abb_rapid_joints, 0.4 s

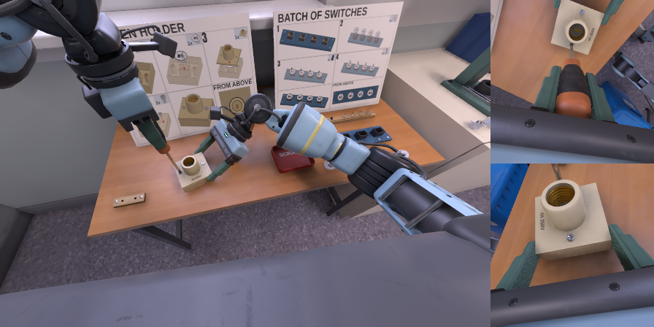R joints 92 17 -62 84 -78 70 -60, 493 71 27, -31 76 -57, 93 38 0, 86. L joints 140 37 -88 111 -75 96 12, 464 137 182, 0 0 -100, -89 -45 0, 29. Torso joints 270. Camera 224 -9 427, 54 -7 -84, -13 -99 0
T_ROB_R: MoveAbsJ [91.6,17.2,-62.4,84.4,-77.9,70.1,-60.3], vmax, fine, tool0;
T_ROB_R: g_MoveTo 85.6;
T_ROB_L: MoveAbsJ [140.3,36.6,-87.6,111.4,-74.6,95.8,12.4], vmax, fine, tool0;
T_ROB_L: g_MoveTo 28.9;
Set_torso [269.9];

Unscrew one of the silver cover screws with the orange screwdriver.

T_ROB_R: MoveAbsJ [91.8,17.2,-62.4,84.4,-77.8,70.1,-60.3], vmax, fine, tool0;
T_ROB_R: g_MoveTo 77.3;
T_ROB_L: MoveAbsJ [144.4,36.3,-93.1,111.2,-72.6,91.9,65.7], vmax, fine, tool0;
T_ROB_L: g_MoveTo 0.3;
Set_torso [268.8];
